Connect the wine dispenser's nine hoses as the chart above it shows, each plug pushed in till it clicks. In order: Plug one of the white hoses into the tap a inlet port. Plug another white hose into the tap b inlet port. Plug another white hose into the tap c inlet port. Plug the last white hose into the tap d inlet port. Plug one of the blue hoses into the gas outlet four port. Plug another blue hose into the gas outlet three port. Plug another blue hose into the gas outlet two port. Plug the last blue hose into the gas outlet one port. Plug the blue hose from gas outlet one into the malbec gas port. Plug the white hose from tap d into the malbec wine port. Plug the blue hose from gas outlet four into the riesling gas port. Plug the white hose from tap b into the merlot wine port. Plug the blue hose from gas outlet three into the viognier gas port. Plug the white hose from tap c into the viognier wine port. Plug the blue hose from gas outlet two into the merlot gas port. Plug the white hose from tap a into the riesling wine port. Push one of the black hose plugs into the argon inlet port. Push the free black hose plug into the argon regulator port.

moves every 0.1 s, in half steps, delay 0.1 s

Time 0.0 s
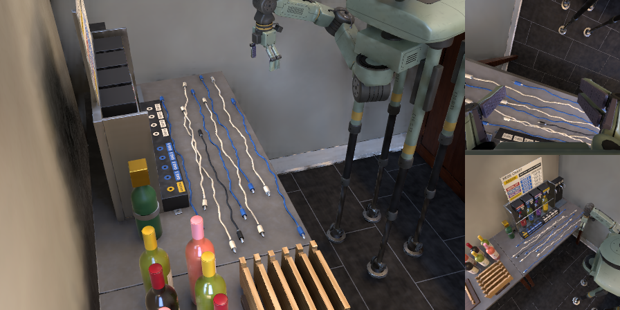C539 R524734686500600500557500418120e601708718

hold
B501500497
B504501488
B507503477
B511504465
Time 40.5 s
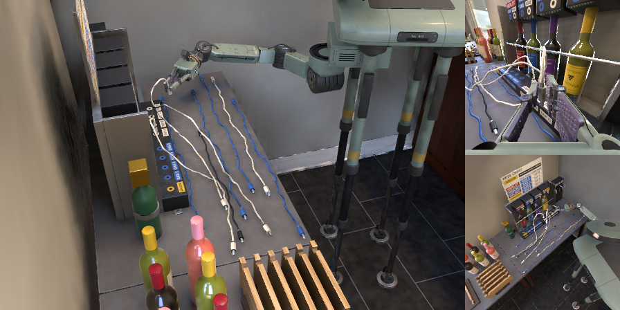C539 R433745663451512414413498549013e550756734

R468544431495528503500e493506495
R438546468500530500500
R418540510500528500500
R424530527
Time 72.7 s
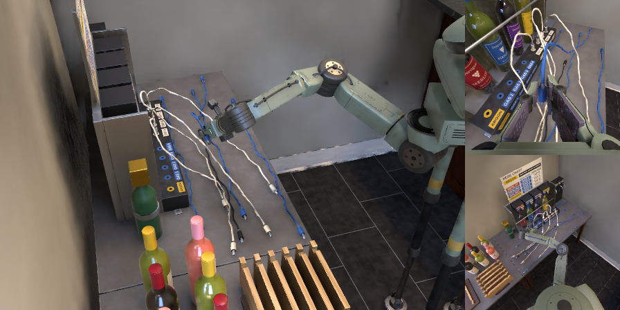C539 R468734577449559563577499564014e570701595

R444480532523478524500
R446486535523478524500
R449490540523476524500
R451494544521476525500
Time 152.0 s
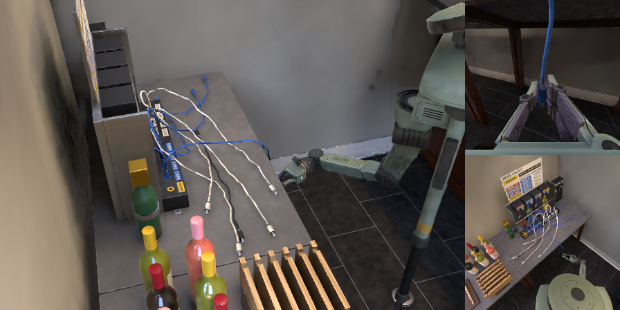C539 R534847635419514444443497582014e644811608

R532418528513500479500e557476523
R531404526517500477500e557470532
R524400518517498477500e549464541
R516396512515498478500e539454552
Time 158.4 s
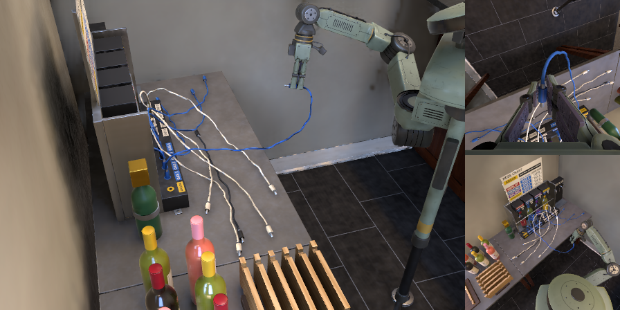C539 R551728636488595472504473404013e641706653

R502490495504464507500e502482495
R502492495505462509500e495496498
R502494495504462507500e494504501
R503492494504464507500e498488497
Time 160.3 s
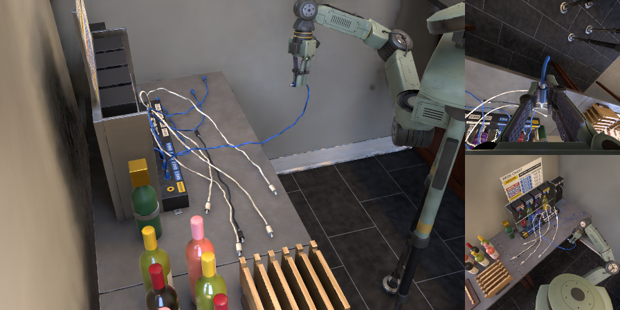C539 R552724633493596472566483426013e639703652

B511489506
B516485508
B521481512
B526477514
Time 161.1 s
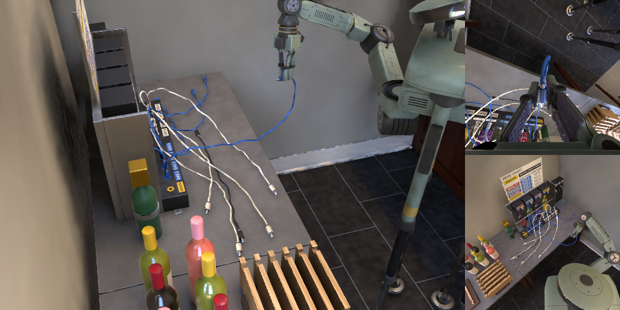C539 R538723647495596471571483431013e620703674

B542463523
B544460525
B546459526
B548458526
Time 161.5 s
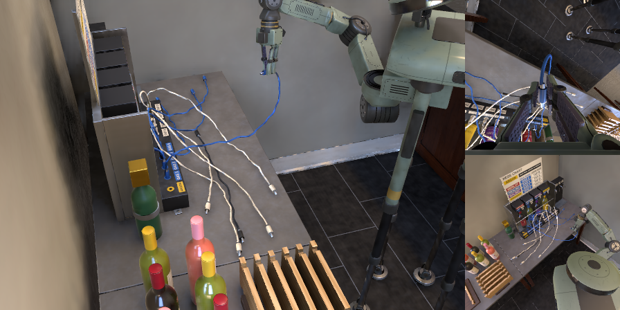C539 R524724657497596471575483436013e607703688

B550457527
B549457527
B549456528
B549456527
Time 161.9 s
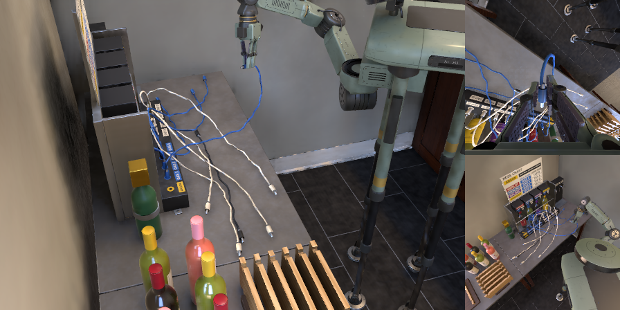C539 R506724670499596471580483442013e586703707

B548457526
B545460525
B544462525
B542463523
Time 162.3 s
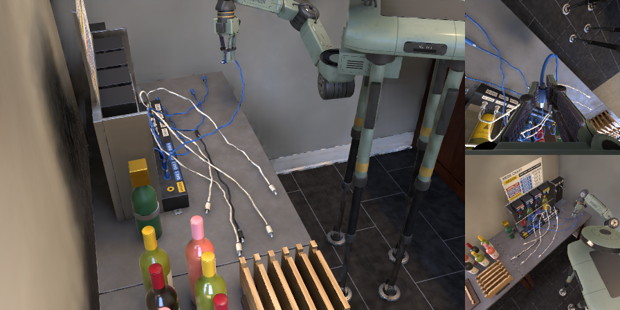C539 R484724683502596471584483449013e558703728

B538466521
B535468520
B531471518
B528475515
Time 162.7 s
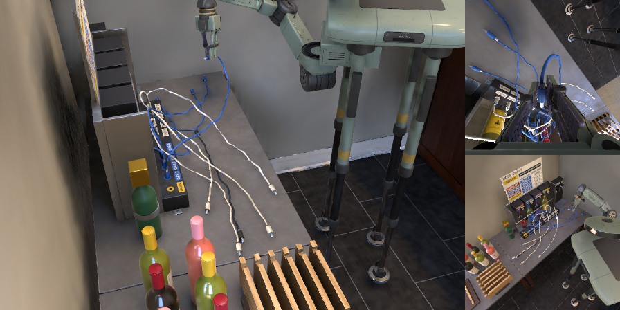C539 R468724691504596471587483455013e541703740

B525478513
B519482511
B515486509
R502498499501500502500 B511490506
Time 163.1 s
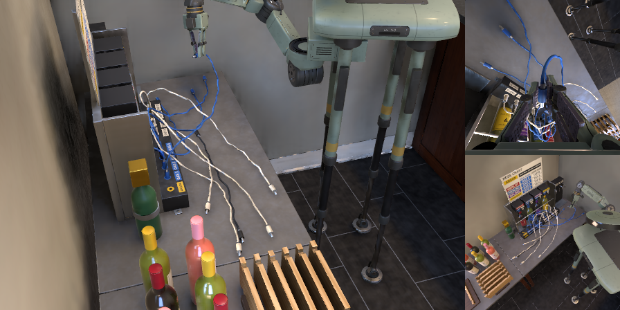C539 R459724695505596471589483458013e532703745

B506495503
hold
hold
hold
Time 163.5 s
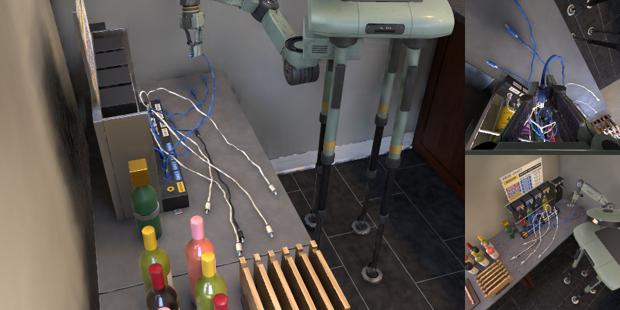C539 R456724696504596471590483459013e528703748

hold
hold
R502478495499500503500
R503454485498502505500
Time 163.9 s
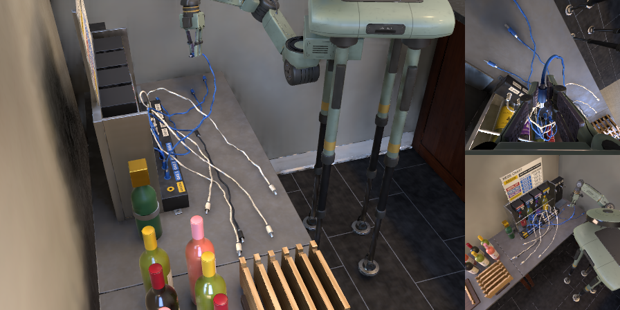C539 R456723696504596471590484458013e528703747

R507432471494508510500e511468491
R510420457491516517500e524462493
R513416446488522519500e529464495
R515420434487524517500e524466493
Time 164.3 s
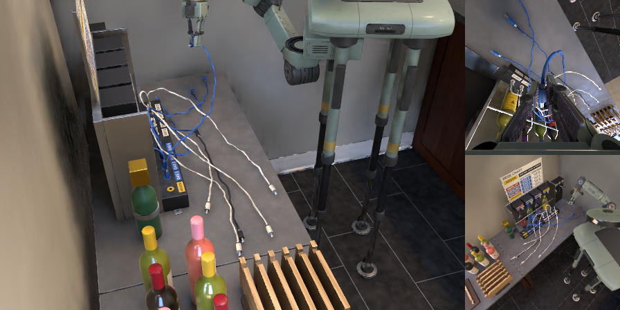C539 R458706687490594466586491450013e532695746

R515432425488522507500e497474486
R513440417489522497500e467480478
R505454407491522492500e443486468
R495466402491522489500e431492463
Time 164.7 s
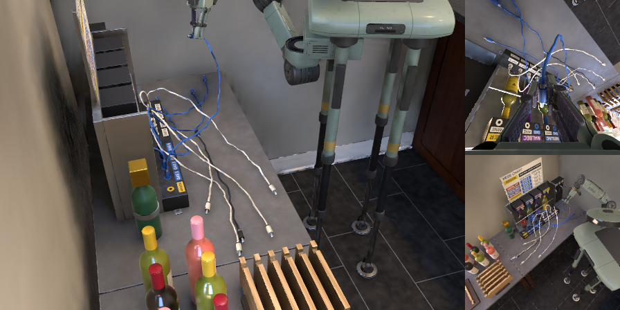C539 R461694672483591462578489438013e530690743

R487482399491522489500e425494457
R479494399491522489500e423500454
R470504399491522489500e420510451
R465510402491522489500e425508446
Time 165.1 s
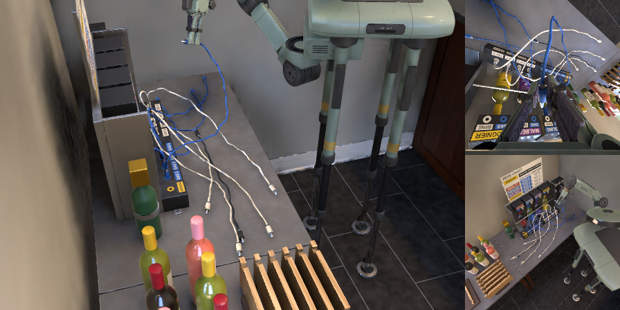C539 R458690650484590459565479427013e514689733

R458516406493522483500e426508439
R455518413495522480500e428508430
R450522427497522474500
R444524447500520472500
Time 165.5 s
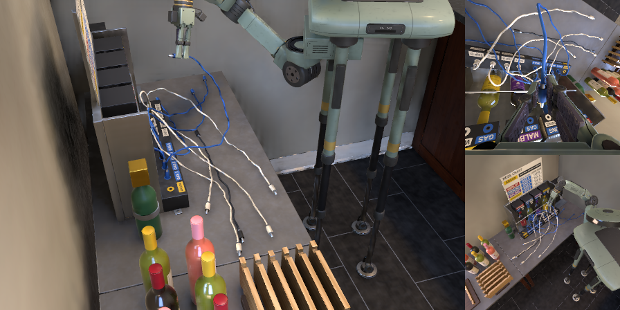C539 R449694630490590458549468419013e498690719

R438526464502518471500
R430528473502518471500
R421526478502516478500
R416520478502510487500e467500422
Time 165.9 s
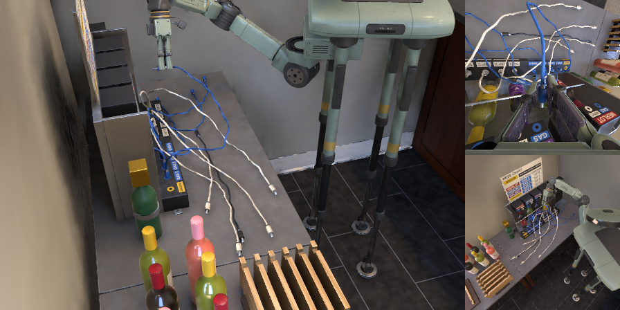C539 R435699622505591459529460413013e487690704

R427512481502506495500
R449504487
R473500497
hold
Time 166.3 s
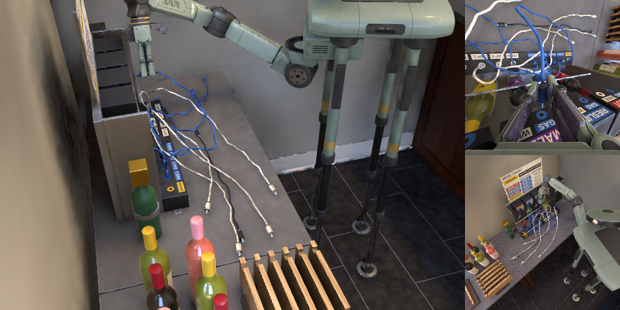C539 R421702618508591460524459412013e481691689

hold
hold
R500500500
hold
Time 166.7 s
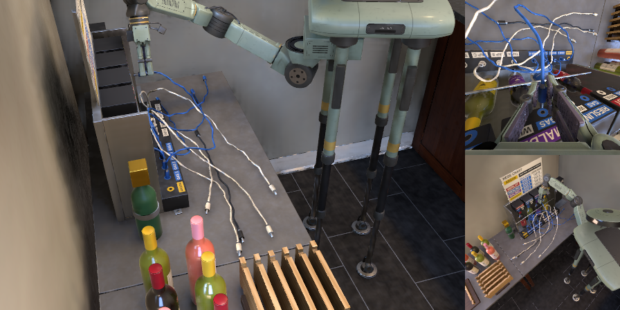C539 R421702619507591460524460412013e481691688

hold
hold
hold
hold
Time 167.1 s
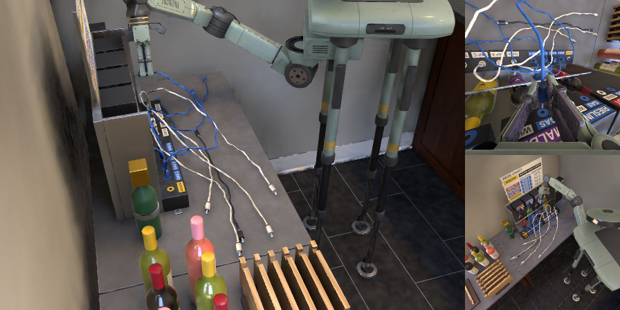C539 R421702619507591460524459412013e481691688

hold
hold
hold
R492500498500498500500
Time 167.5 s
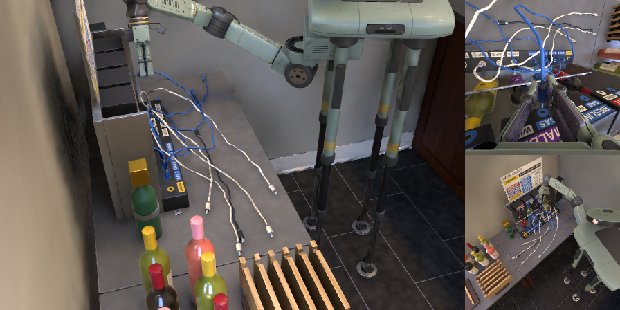C539 R421702619507591460524459412013e481691688

R481498495500494500500
R478500494
R477500492
R475500493499500503500
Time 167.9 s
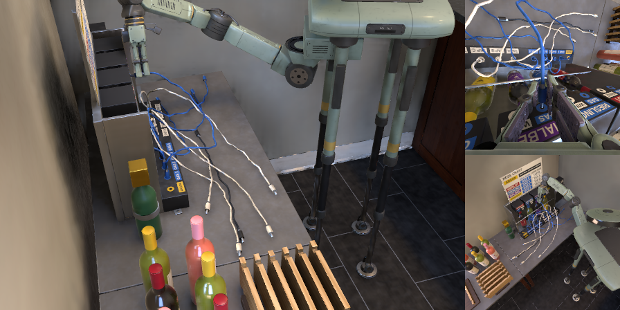C539 R417701618509591460527459413013e479691681

R471502493500502504500
R466502492498504508500
R463502491497506511500
R466502492
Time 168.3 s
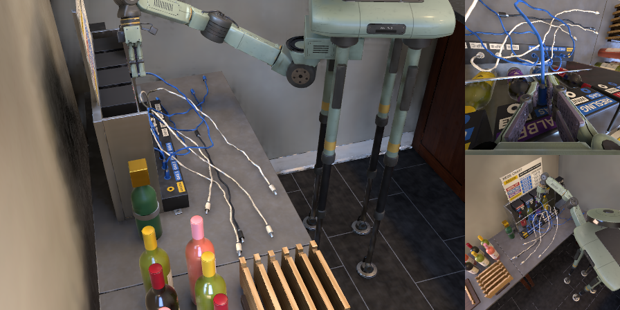C539 R414701617508591460528460413014e479691676

R474500494
R487500498498504504500
R504500502498502501500
R506500503499502498500
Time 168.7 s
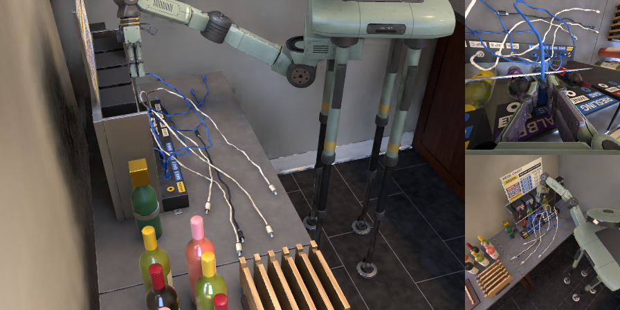C539 R414701617507591460528460413013e479691676

hold
hold
R500498500500500500500 B500500500
hold
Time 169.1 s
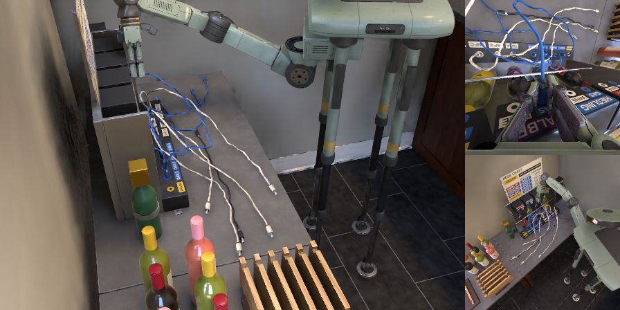C539 R414701617507591460527459413013e479691678

hold
hold
R500500500500500500513
hold
hold
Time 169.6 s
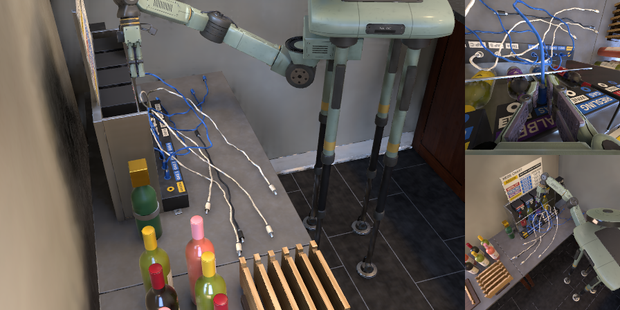C539 R414701617507591460527459413016e479691677

hold
R501498502
R506482510
R512462521
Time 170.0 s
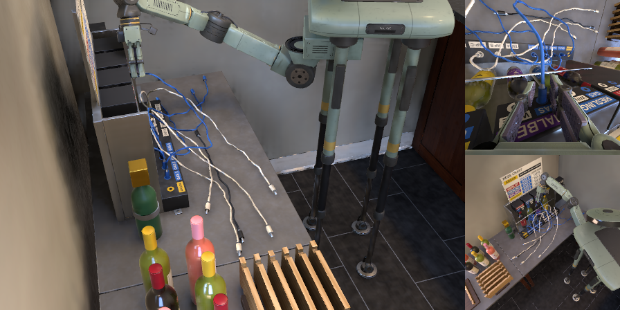C539 R414701617507591460527459413027e479691677

R537452525499496503500
R567454524499490507504
R583464520500484516500e531486595
R584476510499480523511e536490597
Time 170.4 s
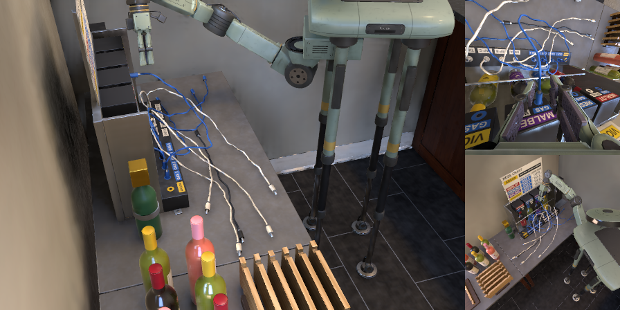C539 R424692622505591460533460414028e482688685

R584488498500476528500e535496586
R583494488499476531510
R585498475501476527500
R595500465504474523511e520496530
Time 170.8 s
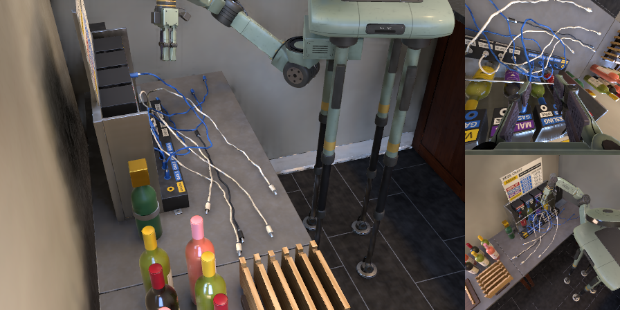C539 R444689620491591460556472422047e490686705

R598504454507472517500e506498506
R598508446509470511500e484508479
R596510443512470509500
R594512442512472509500
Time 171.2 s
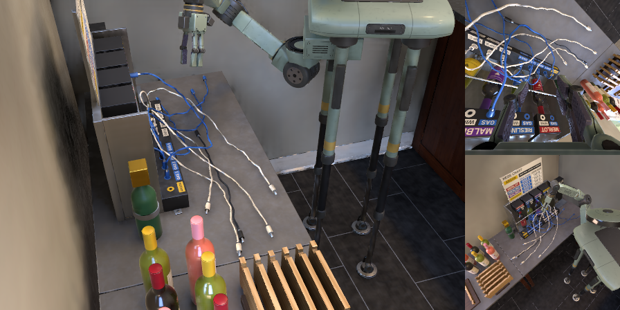C539 R464690609488593464574484434052e489686703

R595510441511472507500
R597510440511470507500
R595510441509470508500e480494436
R594512442509472508500e481492430
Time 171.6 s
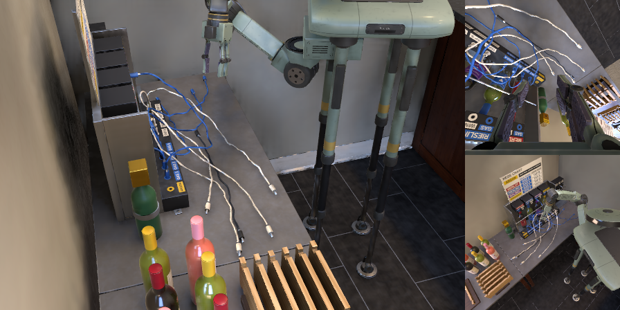C539 R485692597489595469587494450052e487683692

R591516441511472507500e484490424
R593522440512472509500e485496412
R586530442510474510500e491496415
R584540441510472510500e494498412
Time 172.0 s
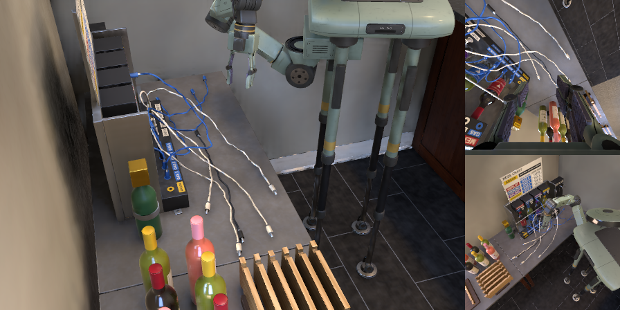C539 R504697585487596475595504468052e484681675

R578552442511472507500e488514406
R568564445511472507500e491520411
R554580449511472503500e493524428
R540588457512472500500e490530441
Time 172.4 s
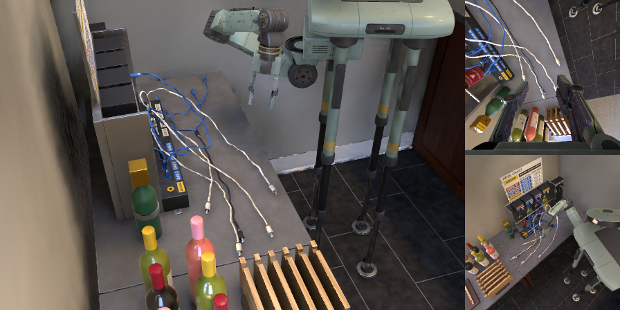C539 R517708574486597480598512487052e483683660

R525598463511472496500e483544450
R513602467511472491500e479556459
R509606472512470489500e477566463
R509608476514470488500e479568466
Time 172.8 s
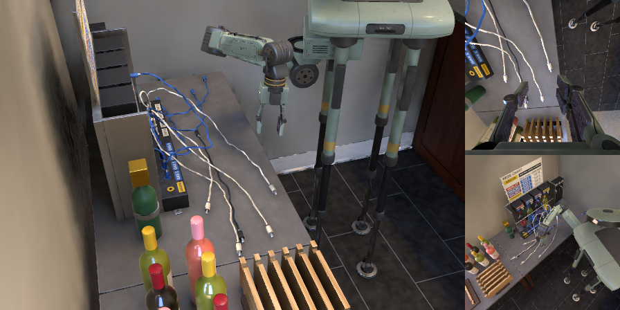C539 R523733565495599489599507512052e479695646

R507606480510470490500e482566473
R505610484508470491500e486556480
R503606489505476497500e489544488
R502602495503480501500e491542489
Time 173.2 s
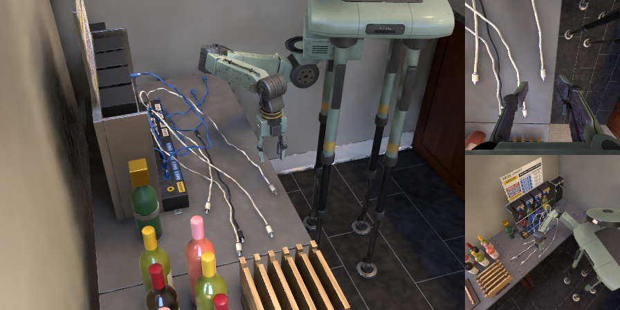C539 R524753562502600495595499530052e476705642

R502584499501488502500
R500560500
R500532500
R500512500
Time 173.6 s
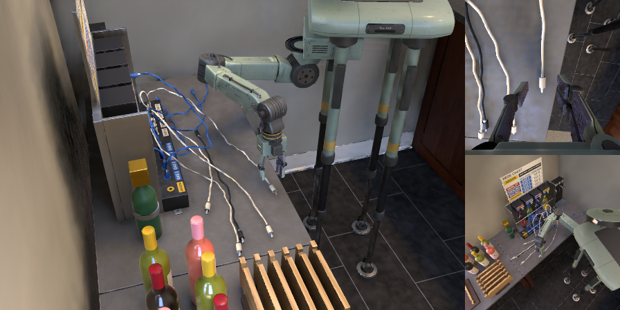C539 R524770561501600496593500537052e475713640

hold
hold
R500510500500500500469
R498520501
R498528501
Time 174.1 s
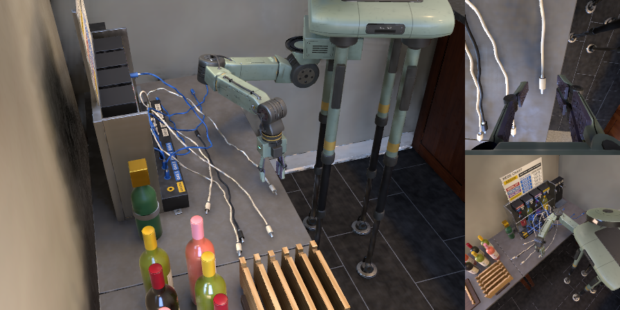C539 R524772561501600496593500537051e474715640

R500528500
R502528499e498506501
R502528499
R500524500500502500500
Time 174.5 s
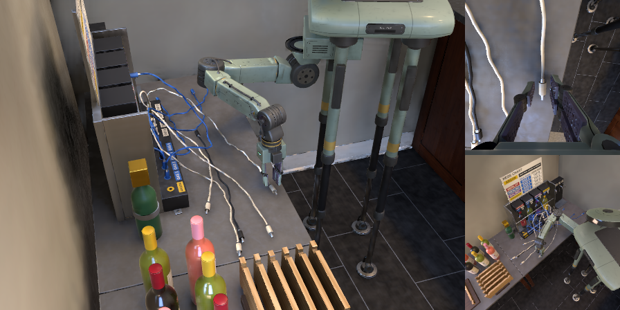C539 R524777561501600496593500537024e474717640

R500520500
R500512500
hold
hold
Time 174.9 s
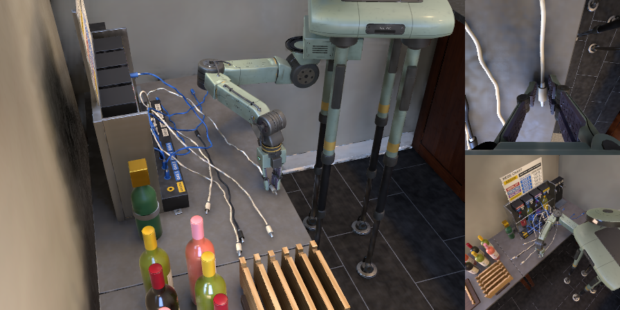C539 R524781561501600496593500536021e474719639

R500500500500500500479
hold
hold
hold
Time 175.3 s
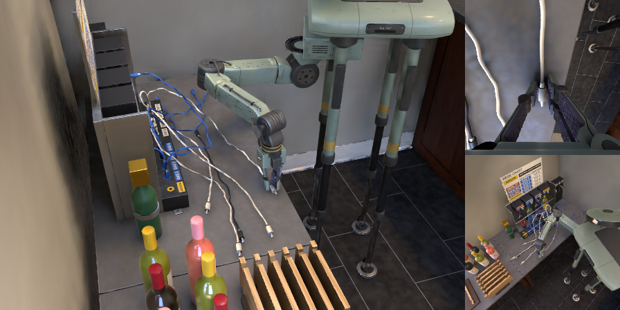C539 R524781561501600496593500536015e474719639

hold
hold
hold
hold
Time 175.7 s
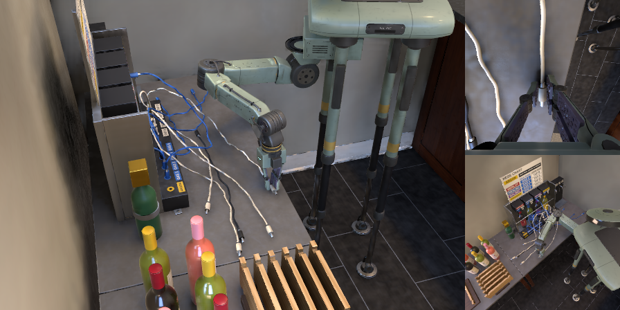C539 R524781561501600496593500536014e474719639

hold
hold
R498476501
R498448504499502498500
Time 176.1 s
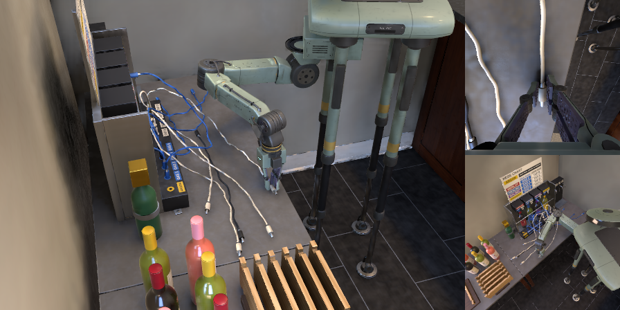C539 R524780562501600496593500536014e474718640

R496418509498512497500e503460517
R494404513497522495500e501454527
R491392517497528495500e501452534
R486396520497528495500e504454535
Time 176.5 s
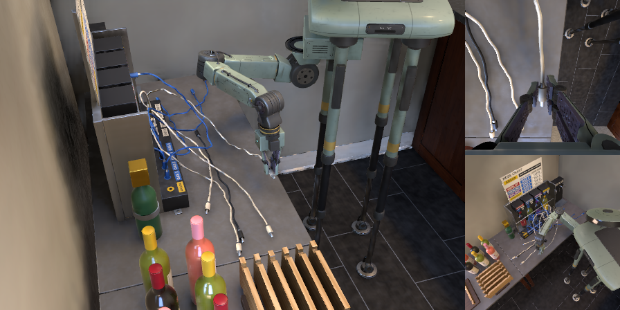C539 R523760564504600493597498523014e474709645

R479394524495530498500e506448543
R474398526493530504500e510444545
R468398529491530508500e513444550
R463402532490528510500e514446554
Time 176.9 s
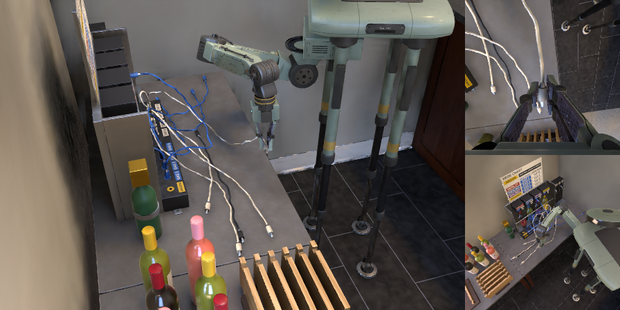C539 R517738570500599487600500502014e476698655

R459404537489528509500e515452558
R455406539489528509500e516458560
R452410541488528507500e517466562
R450414542488528502500e516474560
